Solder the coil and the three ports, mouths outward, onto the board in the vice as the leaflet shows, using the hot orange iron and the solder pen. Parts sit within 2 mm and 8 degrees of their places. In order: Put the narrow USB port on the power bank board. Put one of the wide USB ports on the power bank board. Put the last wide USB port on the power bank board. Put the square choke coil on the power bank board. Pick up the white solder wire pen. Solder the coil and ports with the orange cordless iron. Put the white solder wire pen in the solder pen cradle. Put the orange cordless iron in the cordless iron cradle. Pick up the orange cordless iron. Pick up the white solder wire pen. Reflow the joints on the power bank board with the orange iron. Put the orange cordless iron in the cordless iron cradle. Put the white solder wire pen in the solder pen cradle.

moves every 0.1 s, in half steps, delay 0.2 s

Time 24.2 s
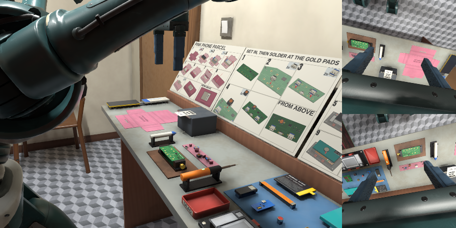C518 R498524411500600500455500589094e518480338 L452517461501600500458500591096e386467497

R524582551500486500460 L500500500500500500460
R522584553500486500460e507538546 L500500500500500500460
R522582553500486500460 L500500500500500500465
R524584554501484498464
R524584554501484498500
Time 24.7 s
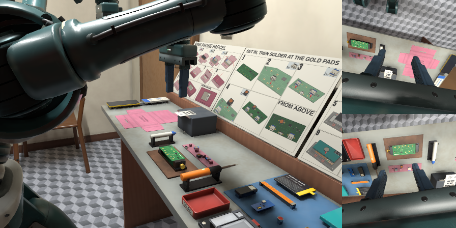C518 R504546424499600499444500583049e521490350 L452517461501600500458500591051e386467497

R524584554500486500500
R524584554502486501500
R522584553503486500500
R524582551501486498500
R522580547501486498500
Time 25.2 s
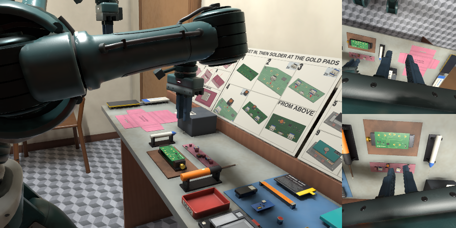C518 R510568439499600499433499574018e521504364 L452517461501600500458500591029e386467497

R518574539501488498500
R511558521
R505540509
R502520501 L500500500
R500506500
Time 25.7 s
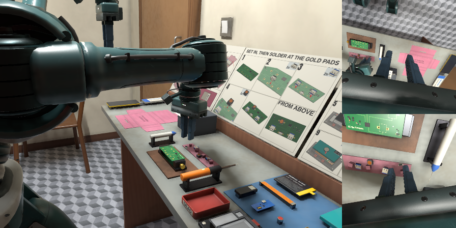C518 R514587449499600500426500568018e516516375 L452517461501600500458500591029e386467497

hold
hold
R500510503502500501500
R499522504
R498528503
R499524502
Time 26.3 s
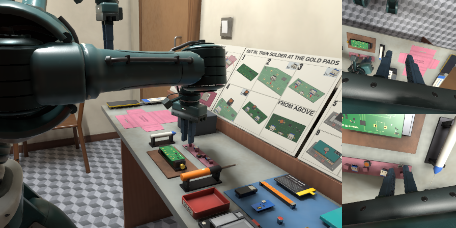C518 R514590449499600501427499568018e516518375 L452517461501600500458500591029e386467497

R499518502
R499512502
R498508499
hold
hold
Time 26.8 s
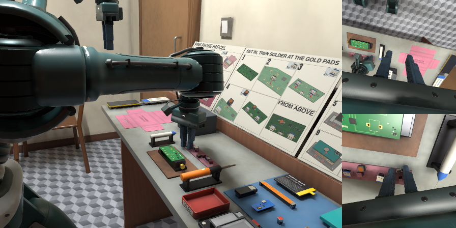C518 R514595450499600501427499568018e515522376 L452517461501600500458500591029e386467497

hold
R500500500500500500497
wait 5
R500500500500500500497
hold
R500500500500500500497
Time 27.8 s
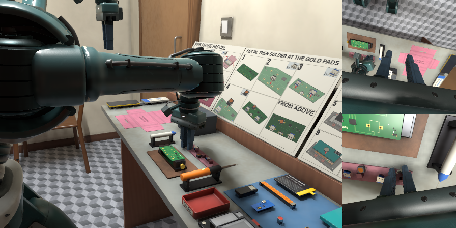C518 R514595450499600501427499568015e515522376 L452517461501600500458500591029e386467497

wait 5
R500492500
R500480500
R503462502
R505442506
R511452511500498500500
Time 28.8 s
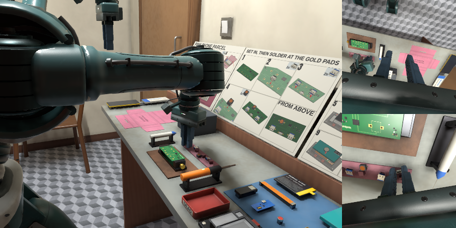C518 R514592450499600501427499568012e516521376 L452517461501600500458500591029e386467497

R519492518500496497500
R518524516
R508534509
R503524502
R500512500
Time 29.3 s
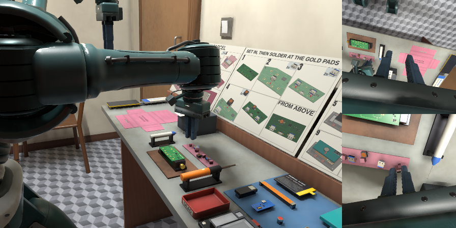C518 R517588453500600501425500567012e514518378 L452517461501600500458500591029e386467497

hold
hold
R500504500
R500508500
hold
R500504500
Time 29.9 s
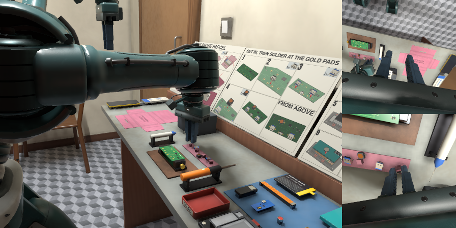C518 R517591453500600501425500567012e513520379 L452517461501600500458500591029e386467497

R500504500
R500506500
R500506500
hold
hold
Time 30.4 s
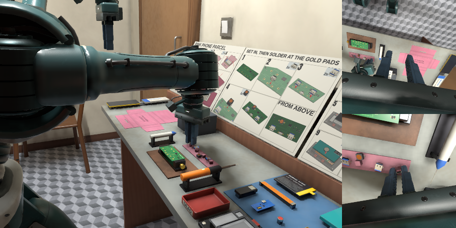C518 R517593453500600501425500567012e513521379 L452517461501600500458500591029e386467497

R497502500500500500506
hold
R500502500
hold
hold
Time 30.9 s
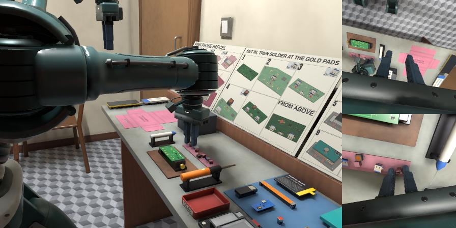C518 R517593453500600501425500567018e513521379 L452517461501600500458500591029e386467497

hold
R500492500
R500478500
R498464499505500496500
R498450496511500489500e519456472 Le501500498
R498456493522500479500
R495476491534500469500
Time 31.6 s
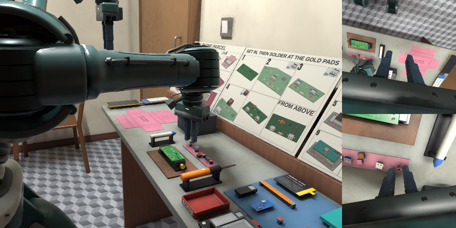C518 R517589453501600502425499567018e514519378 L452517461501600500458500591029e386467497

R493492489541500463500
R489496489542500462500
R489502489540500465500
R490512490537498468500
R492524494527498478500
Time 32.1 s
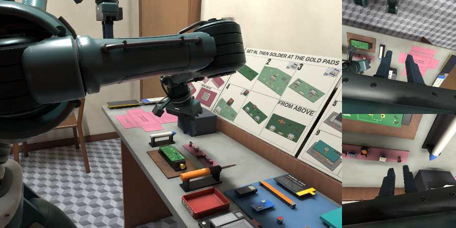C518 R515583450529590532426500567018e521508365 L452517461501600500458500591029e386467497

R494530498513500490500
R498526499
hold
R502502501
hold
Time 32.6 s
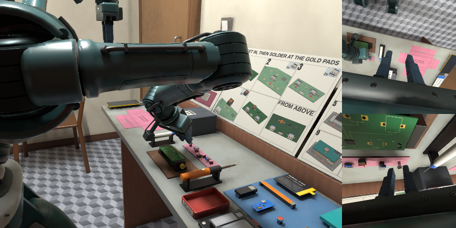C518 R513588449542576549425499566018e523514362 L452517461501600500458500591029e386467497

hold
R504508505
R510518510
R511520511
R510518510
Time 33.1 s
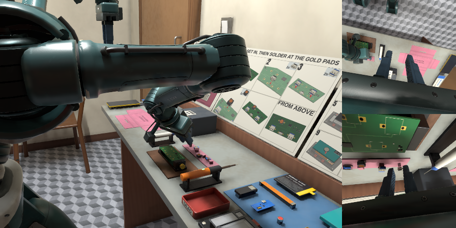C518 R514590450542576549425499566018e522514362 L452517461501600500458500591029e386467497

R508514509
R505510506
R503506502
hold
hold
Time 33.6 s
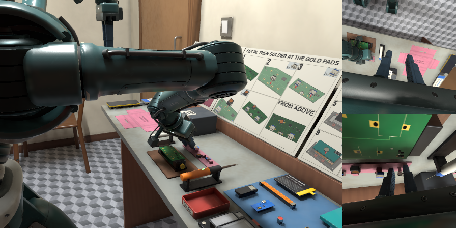C518 R516594452542576549425499566018e522517364 L452517461501600500458500591029e386467497

R500500500499500502497
hold
R500500500500500500497
hold
R500500500500500500497
hold
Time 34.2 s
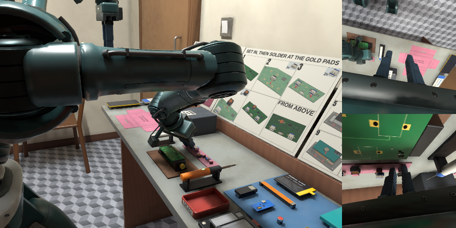C518 R516594452542577549425499566012e522517364 L452517461501600500458500591029e386467497

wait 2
R500498500
R500482500
R501466498499502502500
R496450492493504509500
R489446484484506521500
R481468475476508534500
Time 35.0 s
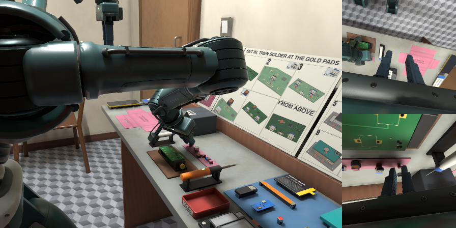C518 R517590452542577548425499567012e522515363 L452517461501600500458500591029e386467497

R475494468466510547500
R471506462462512552500
R469506461461512553500
R467506461461512553500
R465502460463512555500
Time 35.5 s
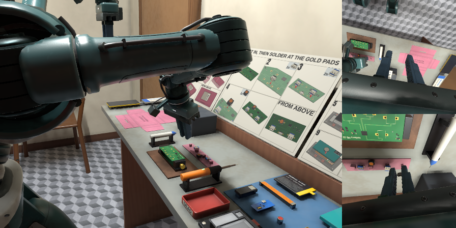C518 R512584445516596524433493574012e522508362 L452517461501600500458500591029e386467497

R467500461464512553500
R468498463461512553500
R468496463460512552500
R467496464462512549500
R470494467465512549500
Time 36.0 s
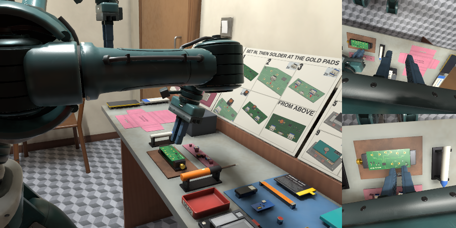C518 R503584434468594489446491583012e521517366 L452517461501600500458500591029e386467497

R475496470467510545500
R483510479475508532500
R491522488488504516500
R496518495
hold
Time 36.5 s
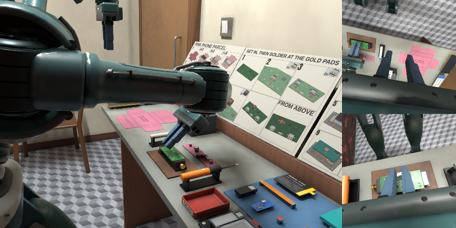C518 R497583426432567469456498590012e517529372 L452517461501600500458500591029e386467497

hold
hold
R502502501
hold
R500504500
R500504500
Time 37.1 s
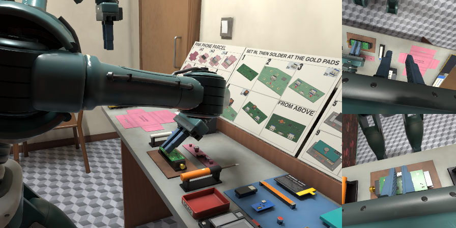C518 R496586426431565468457498590012e516531372 L452517461501600500458500591029e386467497

R500504500
R500504500
R500506500
hold
R500502500
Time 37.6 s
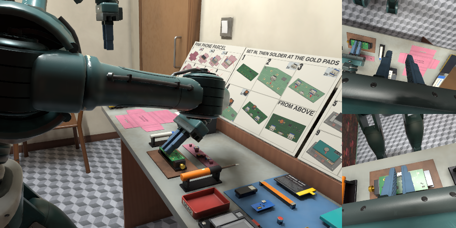C518 R496587426431565468457498590012e516531373 L452517461501600500458500591029e386467497

hold
hold
R500502500500500500506
hold
hold
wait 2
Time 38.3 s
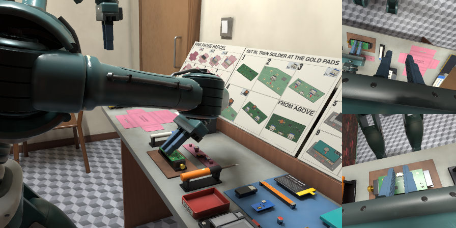C518 R496587426431565468457498590017e515531373 L452517461501600500458500591029e386467497

hold
R501494498
R501480498
R511472509503502490500
R527476521508506473500
R544486531515510458500
R556498538519510449500
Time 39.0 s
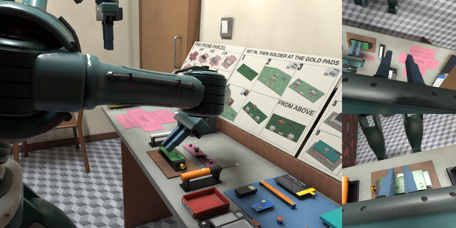C518 R497584426433567469457499590018e517529372 L452517461501600500458500591029e386467497

R563504543521512443500
R563504543521512443500
R561502542520512445500e502450494
R557500537519512449500
R545504530516508459500
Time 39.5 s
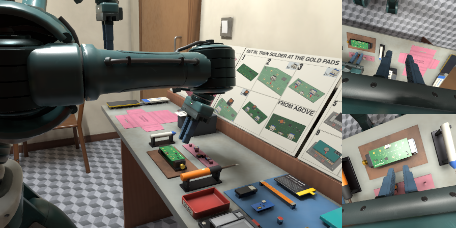C518 R511583437468594488467501594018e519517369 L452517461501600500458500591029e386467497

R528512519510504475500
R514514511505502486500
R505508504
hold
hold
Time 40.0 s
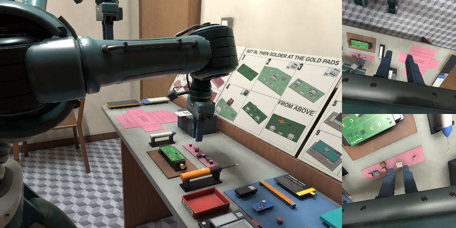C518 R521585444499600501473498596018e519511370 L452517461501600500458500591029e386467497

R500512500498500499500
R500526500
R497532500
R498530499
R500522500
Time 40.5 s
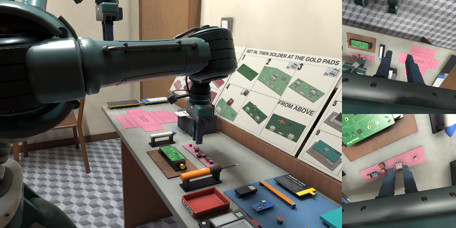C518 R522588444500600501473499596018e519512371 L452517461501600500458500591029e386467497

R500514500
R500508500
hold
hold
hold
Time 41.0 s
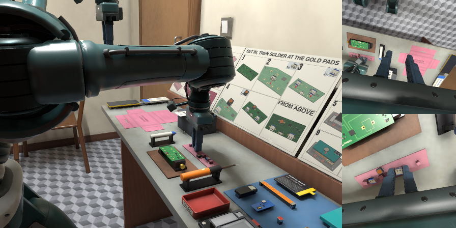C518 R521593444499600501473499596018e518515371 L452517461501600500458500591029e386467497

R500500500500500500497
hold
R500500500500500500497
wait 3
R500492500
R500478500
R488464496500498500497
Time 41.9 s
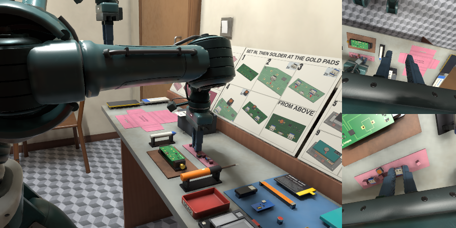C518 R521593444500600501473499596017e518515371 L452517461501600500458500591029e386467497

R469456488500494500500
R458464483500492500500
R473484489500496500497
hold
R499502502500500500497
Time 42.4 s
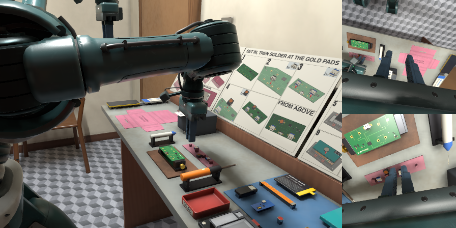C518 R515584441500600501469499595006e520509368 L452517461501600500458500591029e386467497

hold
hold
R502500501500500500518
R514496505500502500500
R524492508500506500500
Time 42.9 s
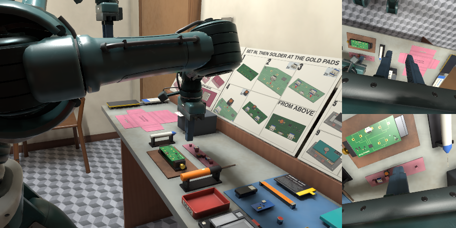C518 R515584441500600501469499595000e520509368 L452517461501600500458500591029e386467497

R528500509500506500500
R527512508500506500500
R516512505
hold
hold
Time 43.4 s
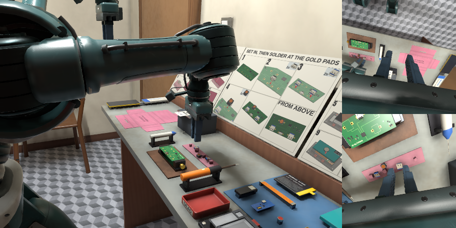C518 R521585443500600501474499596018e519510369 L452517461501600500458500591029e386467497

R502512501
R504524501
R502530501499498502500
R502526501
R500520500
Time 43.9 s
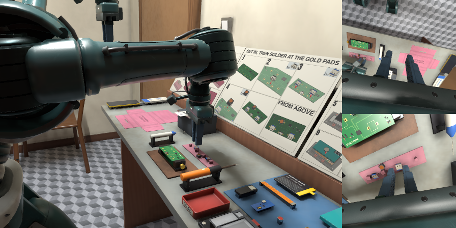C518 R521589444500600501474499596018e519512370 L452517461501600500458500591029e386467497

R501514498
R500508500
hold
R500500500
hold
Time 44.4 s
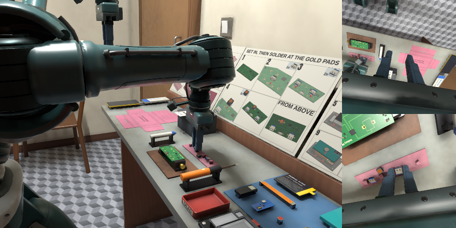C518 R521593444499600501473499596018e518515371 L452517461501600500458500591029e386467497

R500500500500500500497
hold
R500500500500500500497
R500500500500500500497
hold
R500500500500500500497
hold
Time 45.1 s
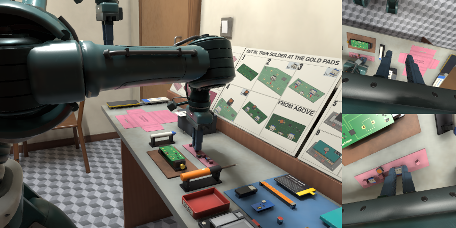C518 R521593444499600501473499596013e518515371 L452517461501600500458500591029e386467497

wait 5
R500498500
R500486500
R497470498
R481460492500496500500
R458460485500492500500
R431474475500488500500
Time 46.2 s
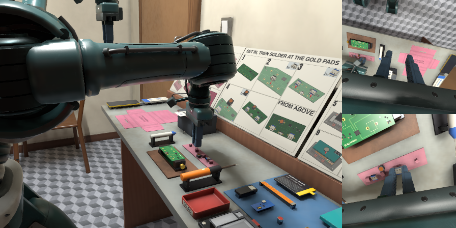C518 R521588443499600501473499596013e519514370 L452517461501600500458500591029e386467497

R415490467500484500500
R413500465500482500500
R424502471499486502500e501482493
R448512480499490502500
R472518491
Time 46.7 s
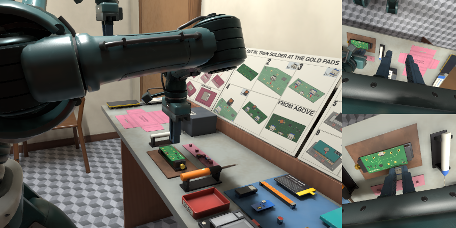C518 R501584435500600501460499592013e521507365 L452517461501600500458500591029e386467497

R488516496499498502500
hold
hold
hold
R501504498
R500506497
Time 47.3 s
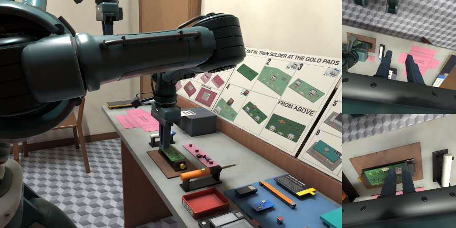C518 R496587433499600500457499590013e520507366 L452517461501600500458500591029e386467497

R497506498
R498504499
R500504500
R500504500
R500506500
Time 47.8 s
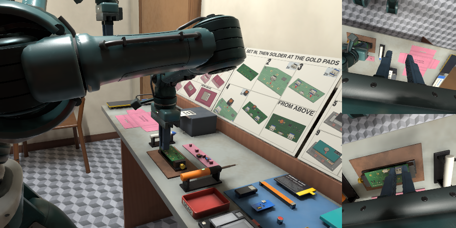C518 R495588433499600500457499590013e520507366 L452517461501600500458500591029e386467497

hold
hold
R500502500
hold
hold
R500502500500500500506
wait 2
